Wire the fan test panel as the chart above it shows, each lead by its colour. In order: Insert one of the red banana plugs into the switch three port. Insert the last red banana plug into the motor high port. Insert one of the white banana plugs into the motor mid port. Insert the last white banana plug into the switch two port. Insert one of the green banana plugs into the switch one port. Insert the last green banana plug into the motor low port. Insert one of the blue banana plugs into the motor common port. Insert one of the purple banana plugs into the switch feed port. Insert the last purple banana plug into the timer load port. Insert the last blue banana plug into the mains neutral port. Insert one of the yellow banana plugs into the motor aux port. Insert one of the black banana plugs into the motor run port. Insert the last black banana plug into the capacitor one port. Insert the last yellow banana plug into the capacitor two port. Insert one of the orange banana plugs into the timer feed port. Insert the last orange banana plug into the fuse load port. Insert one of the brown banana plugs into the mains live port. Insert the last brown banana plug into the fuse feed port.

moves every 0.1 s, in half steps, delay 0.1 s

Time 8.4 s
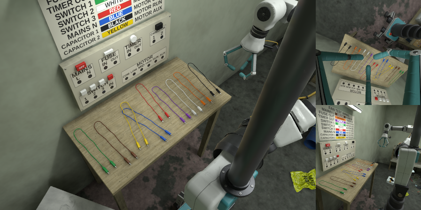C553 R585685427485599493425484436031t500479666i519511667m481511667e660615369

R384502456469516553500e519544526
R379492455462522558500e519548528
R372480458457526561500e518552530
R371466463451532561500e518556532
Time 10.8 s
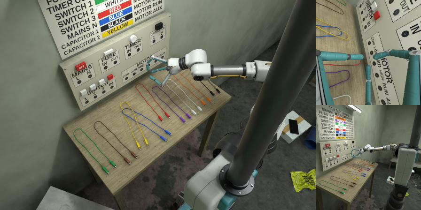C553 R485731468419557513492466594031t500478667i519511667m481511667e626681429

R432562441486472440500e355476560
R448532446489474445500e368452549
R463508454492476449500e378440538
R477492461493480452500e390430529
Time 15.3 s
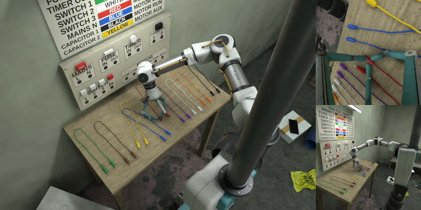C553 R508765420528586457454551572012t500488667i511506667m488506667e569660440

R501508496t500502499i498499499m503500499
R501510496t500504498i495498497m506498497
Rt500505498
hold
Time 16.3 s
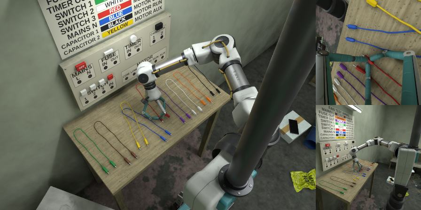C553 R509764420528586457454551572008t500493665i511505668m489505667e571659440

R520456473t500503499i491497496m508496496
R514466480t500503498i490497495m509497495
Ri490496495m510496495
R503490495t500503498i489496494m511496494
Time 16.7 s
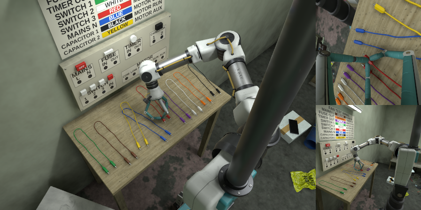C553 R512758416528586457454551572006t500495664i511504668m489504668e574655440

Rt500503499m512496494
Ri488496493m512496493
Rt500502500
hold
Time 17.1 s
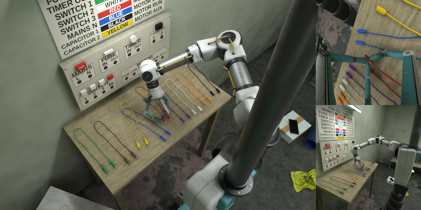C553 R512758416528586457454551572005t500496663i511504668m489504668e574655440

hold
R502472488497494504500
R502446480494482509500
R493424476485456522500
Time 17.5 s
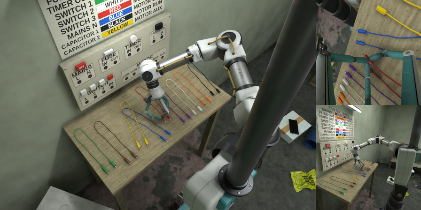C553 R512757416528586457454552572005t500496663i511504668m489504668e575655440

R479420475479432534500e502488498
R461426482474412546500e494494499
R449434488477400554500e488502500
R445444491484396560500e498500500
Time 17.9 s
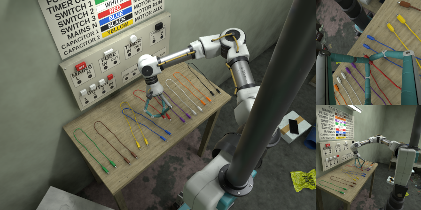C553 R509745413527586457423546544005t500496663i511504668m489504668e576652439

R444452493493396566500e506506501
R442460496501396567500t500501501e518500502
R441466498508396569500
R439470500517396567500
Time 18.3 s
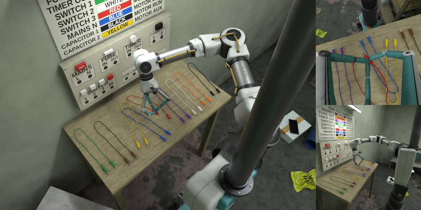C553 R500739413520591465402520499005t500496664i511504668m489504668e576652439

R438472502526396564500
R438476502533396560500e526502501
R436480503539396557500i487496492m513496492
R434482505546396552500
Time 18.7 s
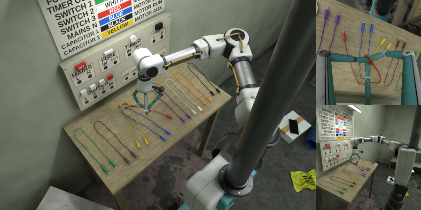C553 R488735415499599484421489440006t500495665i511504668m489504668e580653440

R431486506553398550500
R431490510560400545500
R428494512567402540500e507522504
R423498515574406536500e501524504
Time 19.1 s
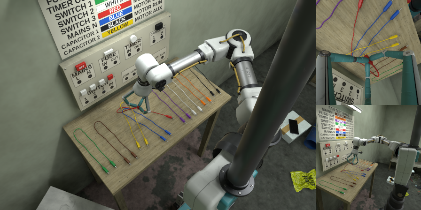C553 R478733418479598502460493408006t500495665i511504668m489504668e581654440

R419502518581410531500e489528504
R413506527589416526500e479536504
R405512534593422523500
R394522548591436523500
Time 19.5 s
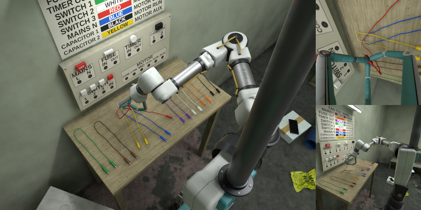C553 R462733424453584527511536407006t500495665i511504668m489504668e578660440

R388530559581452523500
R400532559556470517500
R422528553532486513500
R449518539
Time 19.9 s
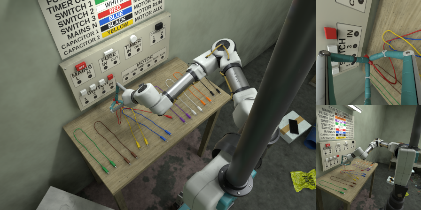C553 R445736434437564543526570434006t500495665i511504668m489504668e569669440

R473510523
hold
hold
hold
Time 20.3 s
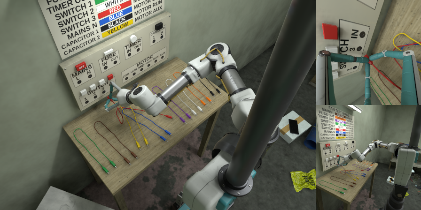C553 R440738438435561545525573437006t500495665i511504668m489504668e568671440

hold
R494496509500498500500
R488494518502496500500
R480494527502494500500
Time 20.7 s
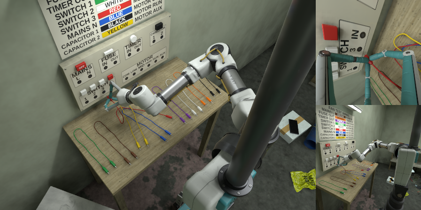C553 R440738439435561545526573437006t500495665i511504668m489504668e568671440

R478494526i487497492m513497492e498492500
R480496520e496492499
R483498513
R489500506
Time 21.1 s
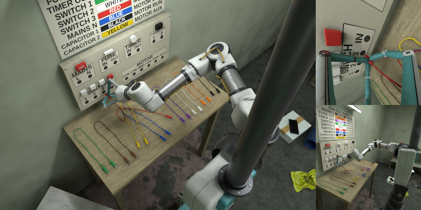C553 R436738443434561543527574438006t500495665i511504668m489504668e568670440

R493500503
Rt500501500
R494496499
R496496499504500503500
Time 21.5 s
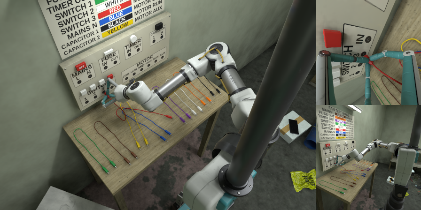C553 R435738444433561543527574438006t500495664i511505668m489505668e567670440

R498496500507502507500
R500498500515506515500
R500500500524510523500
R498500500531512529500
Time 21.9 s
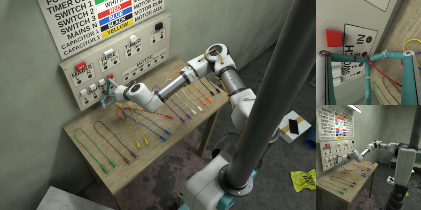C553 R435738444431554549521579442006t500495665i510505667m489505667e567674439

R498500498531514529500
R498498498524510523500
hold
hold
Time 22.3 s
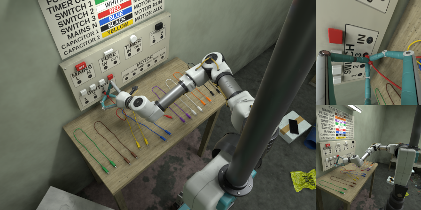C553 R435737445428538559507588453006t500495665i511505667m489504667e565683438

hold
hold
Ri487497493
hold
Rt500502499i486496492m514496492
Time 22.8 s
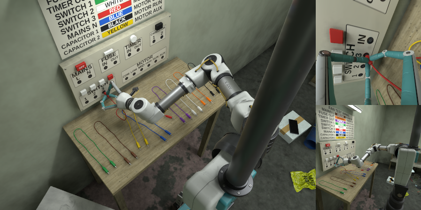C553 R435737445428536559506588454006t500495665i511505667m489504667e565684438

R498494498t500504497i484495490m516495490
R496492499i483495490m517495490
R493492503
R493492507t500504498
R492494511
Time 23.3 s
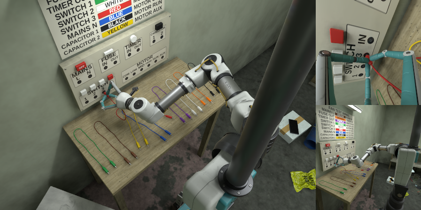C553 R434736445428536559506588453005t500496664i510505667m489504667e565684438

R491494513
R489494512t500503499i484494491
R487494512
R487496512
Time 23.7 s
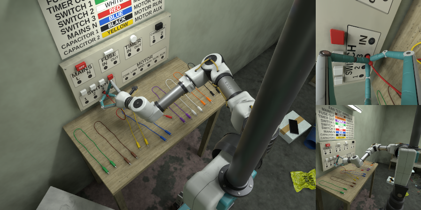C553 R434736446428536559506588453005t500497664i510506667m489505667e565683438

R490500510
R492498509
R492496509
R492496511
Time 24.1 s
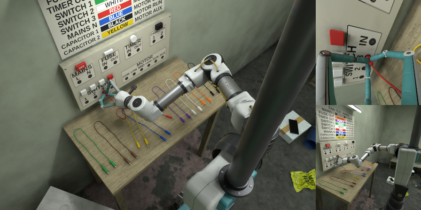C553 R433736447428536559506588453005t500497663i511506667m489505667e564683438

Rt500502500
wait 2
R495496505t500501500i490495496m511497495
R497496504t500501500i498499500m502499500e500492502
R500496502t500499500i500500501m500500501
R500498500t500498500i501501500m499500500
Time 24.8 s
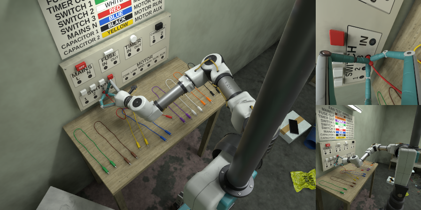C553 R433736447428536559506588453006t500497663i511506667m489506667e564683438

Rt500497501i502501500m499501500
R506498491500500498500t500497500i503502500m498502500
R521488478497500495500t500489501i506504500m494505500
R540476463492500488500t500485502i508505500m490508500
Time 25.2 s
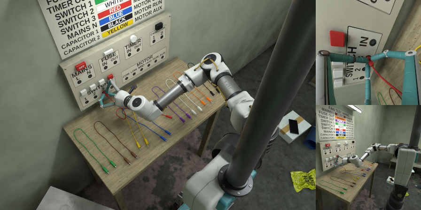C553 R433736447428537559506588453012t500494663i514508667m486507667e564682438

R568460447478502469500t500487503i505503500m493505500
R594454438465504450500m498501500
R609456436452506433500m502499500
R614466440449506422500t500499501
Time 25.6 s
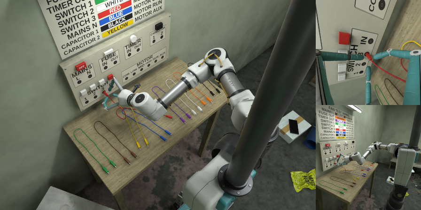C553 R444732440436554555519580443033t500479666i520511667m479512667e569670440

R613474447440514423500
R614482454432528425500
R608488459428548432500
R603494464431566439500
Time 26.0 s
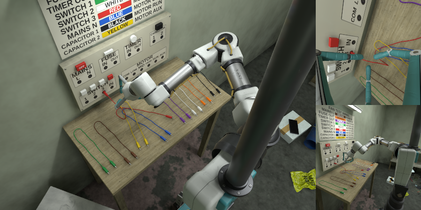C553 R461731433464584540538552424032t500478667i520511667m480512667e571655439

R594498468440582443500
R589504475450592447500
R584508478464600448500
R581514482476602448500e463500492
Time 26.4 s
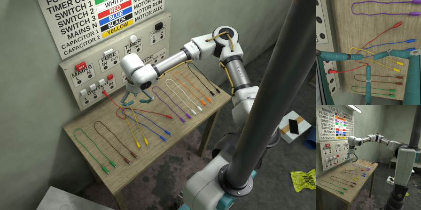C553 R481732426507599511507510401032t500478667i520511667m480512667e565649437

R578518485488604447500e465502493
R576522489498604449500e469504494
R573526490510604449500e478504496
R571528492520604451500e484504497
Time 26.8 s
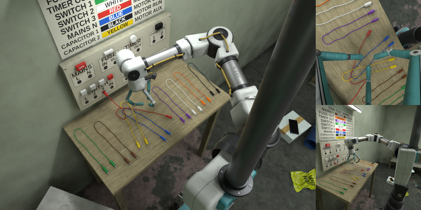C553 R495735423534594492455508411032t500478667i520511667m480512667e560649436

R571532494529604457500e498500500
R570536496540604465500e514498503
R568542497549602471500e527496506
R564546499554600476500e533496507
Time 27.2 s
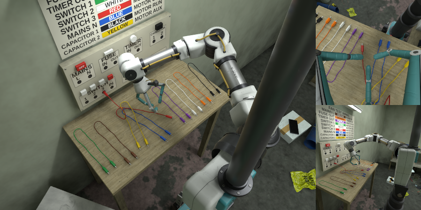C553 R507740422547586482420533450032t500478667i520511667m480512667e561649436

R556556503553598478500e529510508
R545566507553594480500
R532570513544580483500
R518570514533558488500
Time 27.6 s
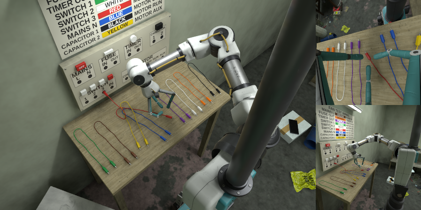C553 R516749423548586482414550507032t500478667i520511667m480512667e565650437

R505556513520536492500
R500536508
R498516502
hold
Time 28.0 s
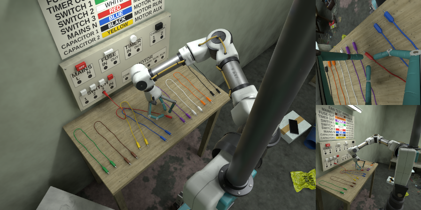C553 R517758425548585481420552530032t500478667i520511667m480512667e564653438

hold
R500498498
R500498498
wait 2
R507506495t500505500i496498500m504497500
R520518494
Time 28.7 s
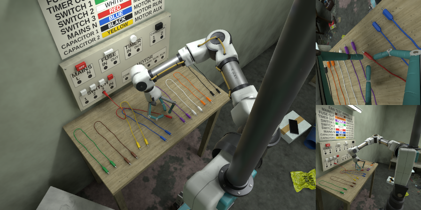C553 R517758425548586482420552531032t500478667i520511667m480512667e564653438

R526530491t500505500i496498500m504498500
R526534491t500505500i496498500m504498500
R518530491502498500500t500505500i496498500m504498500
R511522494t500505500i496498500m504498500
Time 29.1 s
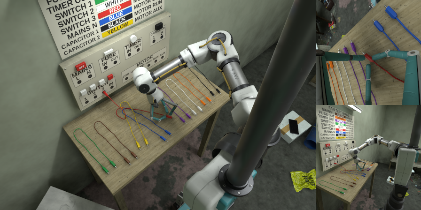C553 R520763425548586482420552530018t500486667i514508667m486508667e566656439

R505514495t500505500i496497500m504498500
R502508498t500505500m504498500
R500506498t500501499i499499499m501499499
Rt500504497i496498497m504498497
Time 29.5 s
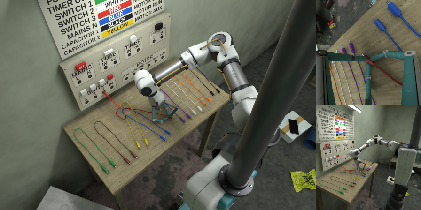C553 R521764424548586483420551530011t500489667i511506667m489506668e566657439

hold
Rt500504499
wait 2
R500500498
R500494498
R500484498
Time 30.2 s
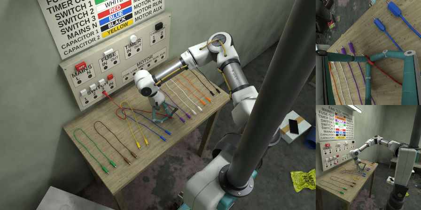C553 R521765424548586483420551530010t500490665i511506666m489506667e566657439

R501474496e506484499
R501462496i494499497m505498497e508480500
R501456496i493499497m506498497e511474498
R500462498t500501500i492499496m507497496
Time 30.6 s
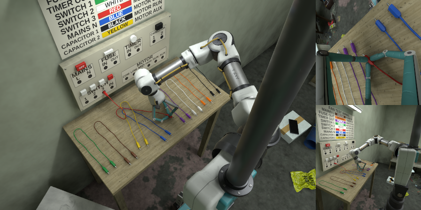C553 R521761424548586483420551530009t500492665i511506666m489505666e567654439

R500474498i492498496m508497496
Rt500502499i491498495m509497495
Ri490497495m510497495
Rt500503499i489497494m511497494
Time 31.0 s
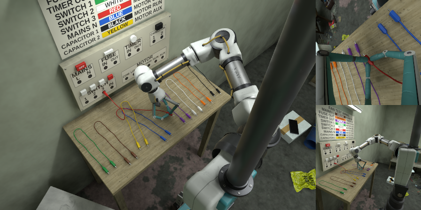C553 R521758424548586483420551530008t500493665i511506666m489505666e568652438

Rt500502500
hold
Ri489498494m512498494
R498496498
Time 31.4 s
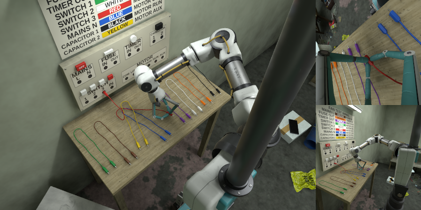C553 R521758424548586483420551530007t500494665i511506666m489505666e568652438

R503478496495492503500
R507454495489480506500t500500501m511498494
R510436500476456509500
R509428508462432515500
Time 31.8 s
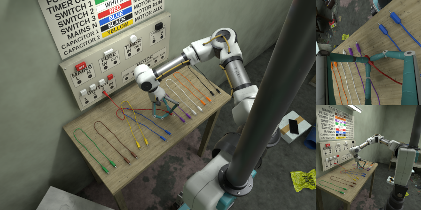C553 R522755424548586483418551527008t500494665i511506666m489505666e569651438

R504430521452412517500m512498494e530492502
R500436531447400520500e524500503
R498444538448394524500e532498502
R496452540455390532500e546502503
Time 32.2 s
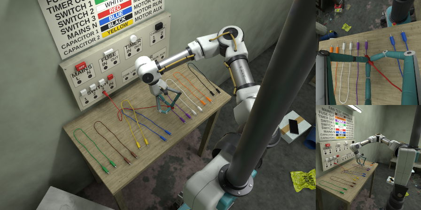C553 R522744428547586483413542473008t500493666i511506666m489505667e575650439

R495456544462388537500e558506504
R497462544471386541500t500499500m512499494e569506502
R494468550479386541500e575512501
R491470553487384542500e586506497
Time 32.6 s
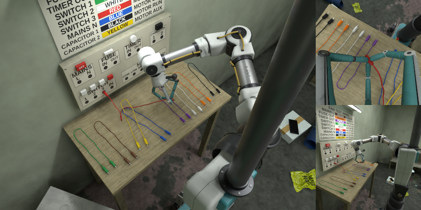C553 R521738435538592490440516422008t500492666i511506666m489505667e585650439

R491472553498382540500
R491476555506382540500
R488480561519382539500
R484482566527384536500i488498493
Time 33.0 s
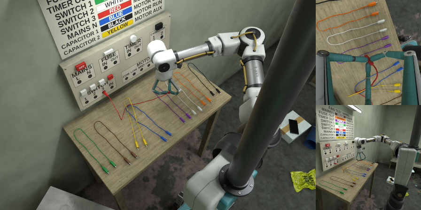C553 R518735445517598506495507400009t500492666i511506666m489505667e599652438

R481486572539388537500
R477490581552394537500t500500501
R468500598565414544500i489498494
R456508616575436554500m513499493
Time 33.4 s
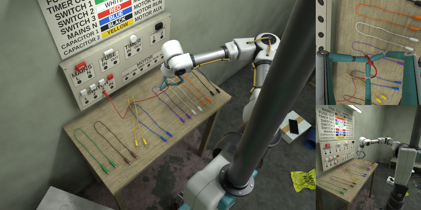C553 R513733459487595528547531417009t500491667i510506666m489505667e616659434

R443520627572458558500
R435530630560476555500e544562483
R435534609541486541500t500501499
R442534584523492525500
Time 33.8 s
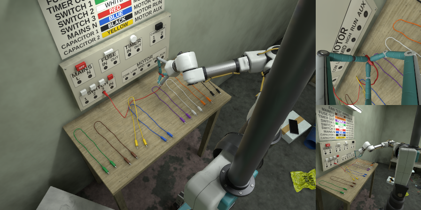C553 R503735481454572552549569447009t500491667i511506666m489506667e625669431

R456524554
R473514531
R487506514501500504500
hold
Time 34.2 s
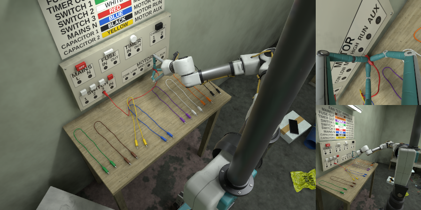C553 R496738490448565555545576453009t500492666i511506666m489506666e621671433

Rt500500501
hold
hold
hold
